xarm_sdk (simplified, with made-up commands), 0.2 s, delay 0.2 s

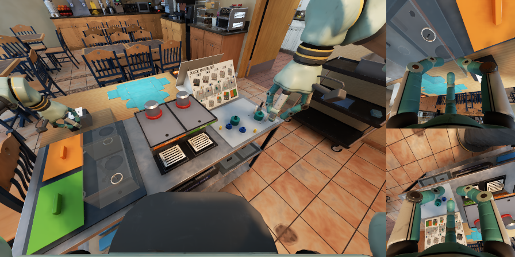R 410 -251 366, 0 0 -100, 27 96 0, 27, tips 0 -22 146, 19 11 147, -19 11 147. L 567 586 170, 30 -3 -95, -51 84 -18, 31, tips 0 24 147, 21 -12 146, -21 -12 146. Base. Camera 106 1 615, 69 0 -72, 0 -100 0
right.set_servo_cartesian([409.7, -250.6, 365.6, 180.0, -0.1, 164.3])
right.set_gripper_position(164)
right.move_thumb(0.0, -22.0, 146.4)
right.move_index(18.6, 11.0, 146.7)
right.move_middle(-18.6, 10.9, 146.6)
left.set_servo_cartesian([567.3, 585.8, 170.5, -169.1, 13.8, -146.4])
left.set_gripper_position(188)
left.move_thumb(0.0, 24.0, 146.6)
left.move_index(20.6, -11.6, 146.1)
left.move_middle(-20.6, -11.5, 146.1)
base.move(0.0, 0.0, 0.0)

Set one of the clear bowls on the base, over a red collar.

right.set_servo_cartesian([409.6, -250.5, 365.7, 180.0, -0.1, 164.3])
right.set_gripper_position(166)
right.move_thumb(0.0, -21.5, 147.2)
right.move_index(18.8, 10.9, 147.0)
right.move_middle(-19.2, 11.5, 147.0)
left.set_servo_cartesian([565.5, 578.8, 153.6, -169.1, 13.7, -144.9])
left.set_gripper_position(189)
left.move_index(20.9, -11.6, 146.2)
left.move_middle(-20.9, -11.6, 146.2)
